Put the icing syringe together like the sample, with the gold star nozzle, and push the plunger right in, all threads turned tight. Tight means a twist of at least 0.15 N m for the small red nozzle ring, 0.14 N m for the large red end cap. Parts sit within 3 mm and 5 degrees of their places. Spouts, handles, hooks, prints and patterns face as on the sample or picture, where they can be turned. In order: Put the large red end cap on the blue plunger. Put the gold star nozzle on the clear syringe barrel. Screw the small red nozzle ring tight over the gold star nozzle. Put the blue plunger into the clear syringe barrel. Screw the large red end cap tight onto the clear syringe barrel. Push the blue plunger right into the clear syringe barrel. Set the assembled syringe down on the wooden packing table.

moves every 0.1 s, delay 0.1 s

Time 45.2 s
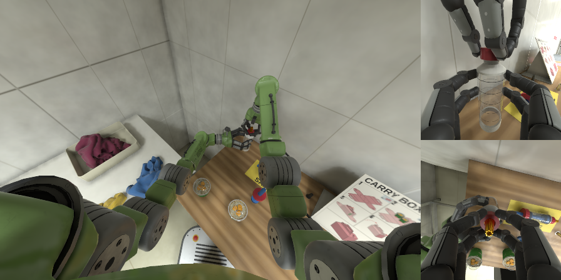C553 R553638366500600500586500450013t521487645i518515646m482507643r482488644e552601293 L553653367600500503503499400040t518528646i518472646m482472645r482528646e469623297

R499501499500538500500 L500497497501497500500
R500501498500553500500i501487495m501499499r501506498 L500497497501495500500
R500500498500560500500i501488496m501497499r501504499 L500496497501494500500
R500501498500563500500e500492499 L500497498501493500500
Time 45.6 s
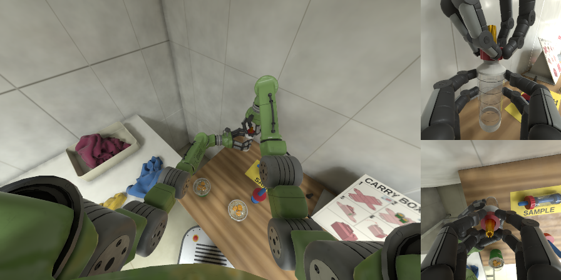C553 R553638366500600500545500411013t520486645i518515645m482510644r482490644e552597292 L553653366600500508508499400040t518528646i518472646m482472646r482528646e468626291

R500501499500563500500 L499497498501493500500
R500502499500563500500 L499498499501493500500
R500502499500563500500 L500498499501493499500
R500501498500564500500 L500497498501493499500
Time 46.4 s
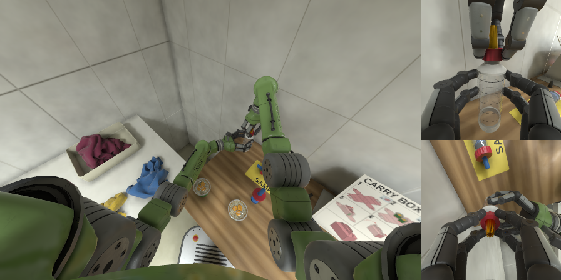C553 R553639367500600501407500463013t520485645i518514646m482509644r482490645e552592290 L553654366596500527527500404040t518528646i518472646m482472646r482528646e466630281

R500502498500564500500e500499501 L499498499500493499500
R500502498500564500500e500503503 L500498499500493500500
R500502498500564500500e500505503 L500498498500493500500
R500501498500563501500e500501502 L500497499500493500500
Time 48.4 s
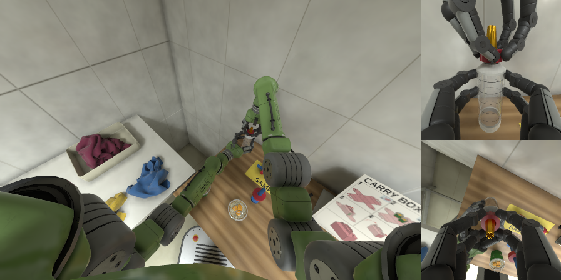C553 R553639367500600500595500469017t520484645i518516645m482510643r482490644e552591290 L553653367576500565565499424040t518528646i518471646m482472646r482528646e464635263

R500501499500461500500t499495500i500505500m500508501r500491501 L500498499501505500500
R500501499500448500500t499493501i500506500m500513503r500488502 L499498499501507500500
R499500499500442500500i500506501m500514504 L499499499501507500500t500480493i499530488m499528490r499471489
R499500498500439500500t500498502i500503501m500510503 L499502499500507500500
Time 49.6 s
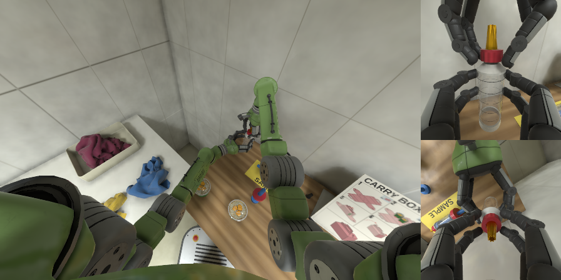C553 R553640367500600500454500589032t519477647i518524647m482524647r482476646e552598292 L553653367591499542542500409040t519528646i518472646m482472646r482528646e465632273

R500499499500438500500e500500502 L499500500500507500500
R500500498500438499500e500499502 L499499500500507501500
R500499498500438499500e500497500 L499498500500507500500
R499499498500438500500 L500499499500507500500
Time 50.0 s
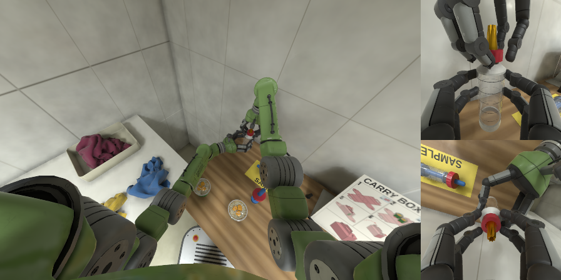C553 R553640367500600500405500530031t519477647i518524647m482524647r482476646e552599292 L553654367594500534534500406040t519528646i518472646m482472646r482528646e466631277

R499499499500438500500e500501503 L499499499500507500500
R500499499500438500500e500498502 L499499500500507500500
R499499499500438500500e500497500 L499499500500507500500
R500499499500438500500 L500499500500507500500
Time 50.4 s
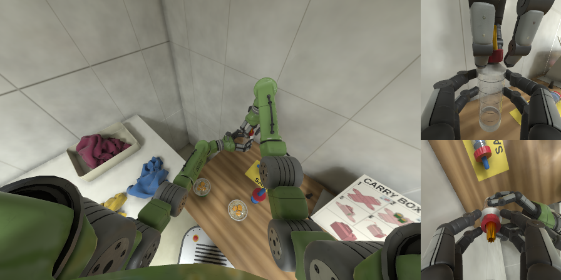C553 R553640366500600500423500436031t519477647i518524647m482524647r482476646e552598292 L553654367597499523523500403040t519528646i518472646m482472646r482528646e467629284

R500499499500438500500e500500502 L500499500500508500500
R500499498500438500500e500498500 L500499500500508500500
R499499498500438500500t500503500i500497500m500497500r500502500 L499499500500507500500
R499500498500437500500t500505500i500495500m500495500r500505500 L499499499500507501500
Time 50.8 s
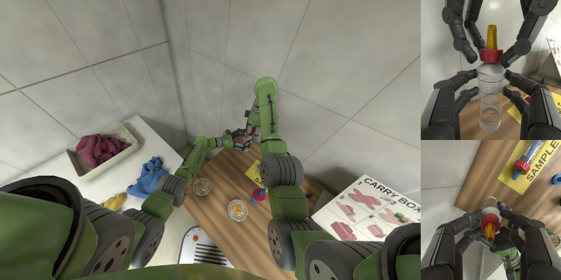C553 R553639366500600500490500400031t519477647i518524647m482524647r482476646e552598292 L553653367599499514514500401040t519528646i518472646m482472646r482528646e468627289

R500499499501438500500t500505500i500495500m500495500 L500498499500507500500
R500499499501443500500t500505500i500495500m500495500r500505500 L500499500500506500500
R500499499500451500500t500505500i500495500m500495500r500505500 L500499500500505500500
R499499499500469500500t500501500i500495500m500496500r500505500
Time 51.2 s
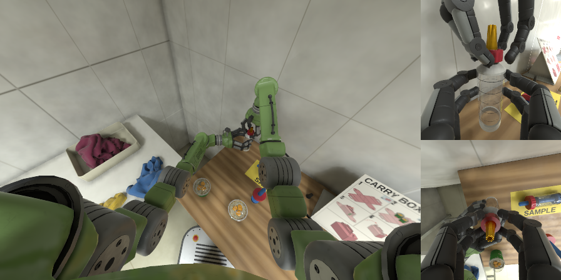C553 R553639366500600500570500429020t519482647i518519647m482519647r482481646e552601293 L553653366600499504504499400040t519528646i518472646m482472646r482528646e469624295

Rt500502499i500496499m500496499r500504499 L499498499500502500500
Rt500505498i500492497m500492497r500508497 L499498498
Ri500493497m500493497r500507497
hold
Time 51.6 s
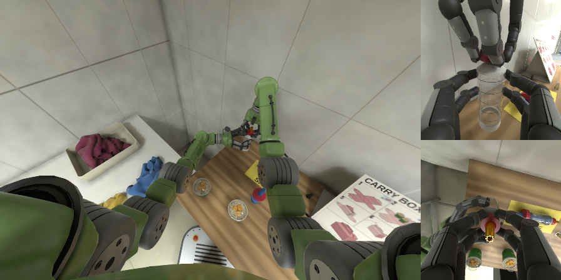C553 R553639366500600500587500450014t519485646i518515646m482515646r482485646e552603293 L553653366600499501501500400040t519528646i518472646m482472646r482528646e469623298

Rm500495498 L500499499
L501499499
hold
hold
L500499499
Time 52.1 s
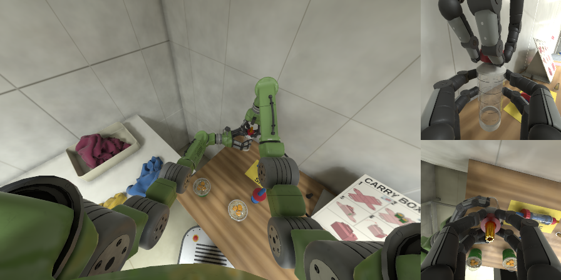C553 R553639367500600500587500450012t519486646i518514646m482514646r482485646e552603293 L553653366600499501501500400040t519528646i518472646m482472646r482528646e469623298

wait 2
R500499498500519500500t499505498i500493497m500493497r500507497 L500499499500497501500
R500499498500540500500t499506497i500491496m500492496r500509496 L500499498500495501500
R499499498500554500500m500491496 L500499497500494500500
R499499498500560500500m500492497 L500499498500493500500
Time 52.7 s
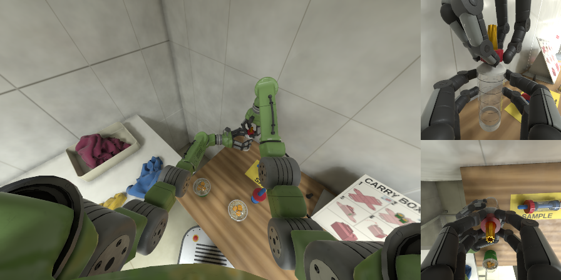C553 R553639366500600500563500423012t519486645i518514645m482513645r482486645e552601292 L553653366600500505505500400040t519528646i518472646m482472646r482528646e469624295

R499499498500562500500 L500500498500493500500
R499499498500562500500 L500500498500493500500
R499499499500562500500 L500500498500493500500t499479493i501530488m501529490r501471489
R500499499500562500500 L500499498500493500500
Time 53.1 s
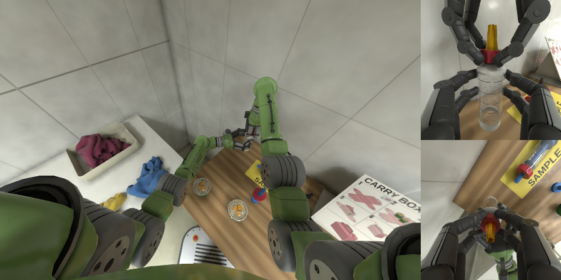C553 R553640366500600500480500402012t519486645i518514645m482513645r482486645e552596291 L553653366599500515515500401040t519528646i518472646m482472646r482528646e467627288

R500498499500562500500 L501499498500493500500
R500498499500562500500e500493499 L500499498500492500500
R499499499501562500500e500499501 L500499498500492500500
R499499498500562500500e500502502 L500500498500493500500
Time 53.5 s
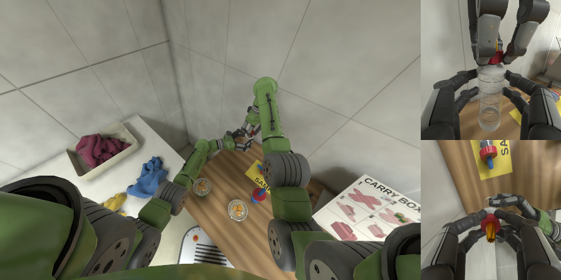C553 R553640367500600500411500454011t519486645i518514645m482513645r482486645e552592290 L553653366597500526526500403040t518528646i518472646m482472646r482528646e466630282

R499499498500563500500e500502503 L500500498500493500500i501531489m501530490r501470489
R500499499500563500500e500502503 L500500499500493500500
R500499499500562500500 L500500499500493500500
R500499499500562500500e500498502 L500500498499493500500i501530489m501529490r501471489
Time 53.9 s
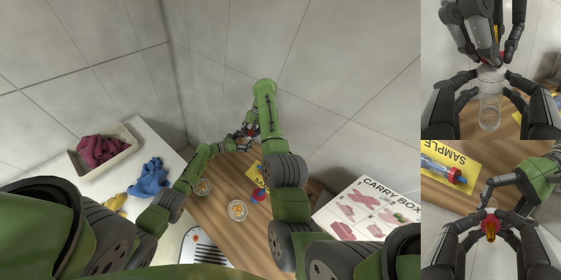C553 R553641367500600500409500541011t519486645i518514645m482513645r482486645e552593290 L553654367594500535535500406040t518528646i518472646m482472646r482528646e466631277

R499498498501562500500e500501501 L500499498500492500500
R499498498501562500500e500503502 L501499498500492500500
R500498499501562500500e500501501 L501499498500493500500
R500499499500563501500e500500502 L500500498500493500500
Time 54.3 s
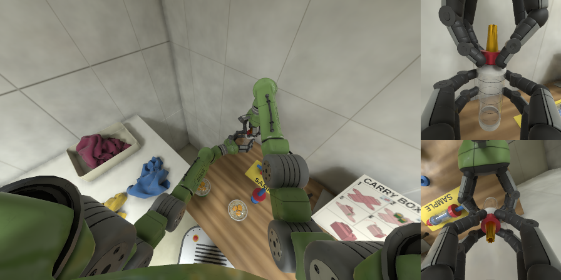C553 R553640367501600500474500597011t519486645i518514645m482514645r482486645e552593290 L554653367589500545545499411040t518528646i518472646m482472646r482528646e465632272

R499499499500563501500e500499502 L500500499500493500500
R499499499500562500500e500499501 L500500499500493500500
R499499499500562500500e500498501 L501499499500493500500
R499498498500562500500e500499501 L501499498500493500500
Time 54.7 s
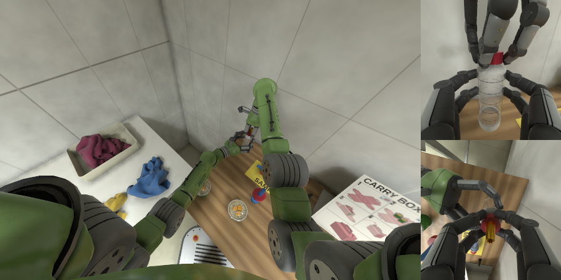C553 R553641367500600500559500581011t519486645i518514645m482514645r482486645e552593291 L553654367584500554554499416040t518528646i518472646m482472646r482528646e464633268

R499498498501562500500e500499501 L501499498500493500500
R499499499501561500500e500498500 L501499498500493500500
R499499499500558500500e500500501 L500499499500493500500e500501497
R499499499500550500500 L500500499500494500500
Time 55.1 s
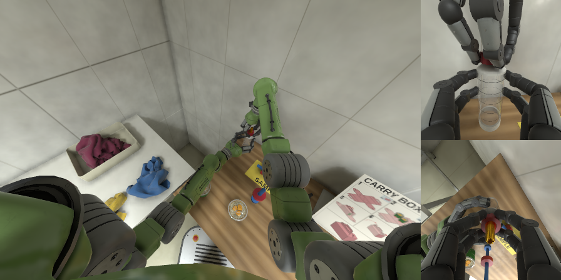C553 R553640367500600500600500506011t519487645i518514645m482514645r482486645e552592290 L553653367579500562562499421040t518528646i518472646m482472646r482528646e464635265

R499498499500531500500
Rt500505498i500493497m500494498r500506498
Rt500504499i500495498m500495498r500504499
Rt500505498i500493497m500493497r500505498
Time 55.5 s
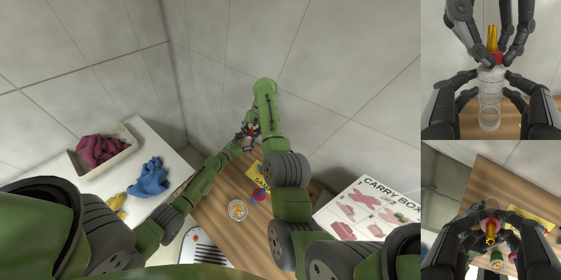C553 R553641367500600500595500469012t519486645i518514645m482514645r482486645e552591290 L553653367576500565565499424040t518528646i518472646m482472646r482528646e464635263

Rt500504498i500494498m500494498r500505498
R500499499500501500500t500501499i500498499m500498499r500502499
Rt500499500i500501500m500501500r500499500
Rt500499500i500501500m500501500
R499498498500499500500t500498500i500502500m500502500r500498500 L500499499
R499498498500487500500t500498500i500502500m500502500r500497500
